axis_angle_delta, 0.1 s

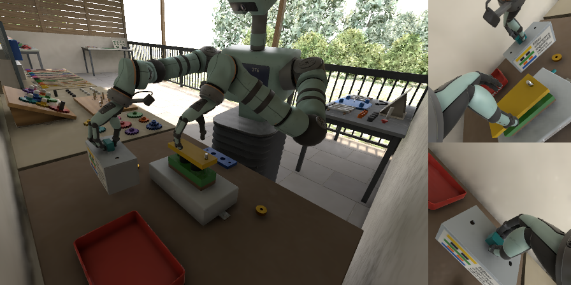R 709 -104 917, -1 0 -100, 99 -17 -1, 13, tips 14 26 104, 19 52 105, 5 51 105. L 580 80 946, 0 0 -100, -99 16 0, 68, tips 13 1 104, 20 -80 105, 6 -80 105. Base. Camera 953 400 1185, -75 -49 -44, -58 81 7

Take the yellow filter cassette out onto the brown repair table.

right position: 0.1 -0.2 -2.1; rotation: -0.20 -0.98 -0.02 0.2; gripper: 0.0; thumb: 0.1 1.5 -0.5; index: 0.0 -0.7 -0.2; middle: 0.0 -0.8 -0.3
left position: 0.0 0.0 -0.3; rotation: -0.78 -0.52 -0.35 0.2; gripper: 6.8; thumb: 0.0 0.0 0.0; index: 0.0 0.0 0.0; middle: 0.0 0.0 0.0
base: 0.0 0.0 0.0
